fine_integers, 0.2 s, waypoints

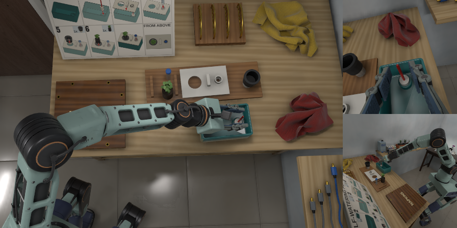R 632 -359 97, 42 -64 -64, -83 -56 0, 40. Base. Camera 318 -257 1105, 22 10 -97, 42 -91 0
63153,-35938,9744,22360,-11909,10382,4003,0,0,0

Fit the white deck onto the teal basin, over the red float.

63112,-35847,9745,22357,-11906,10379,4000,3,-12,0
